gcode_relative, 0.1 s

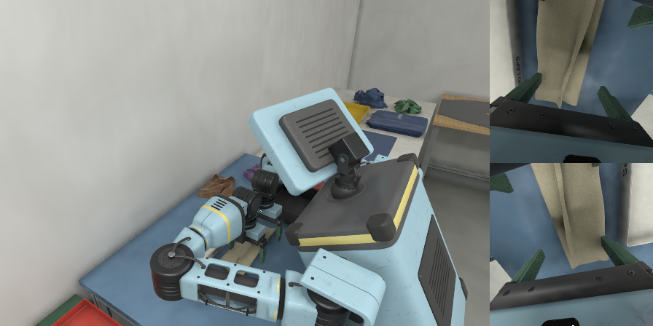R 393 -53 40, 0 2 -100, 100 -1 0, 108. L 390 61 39, 0 1 -100, -100 0 0, 108. Base. Camera -28 707 821, 47 -72 -50, -84 -54 -1

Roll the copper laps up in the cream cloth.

T1 G91 G1 X-0.7 Y-0.7 Z3.7
T2 G91 G1 X0.0 Y0.0 Z3.2
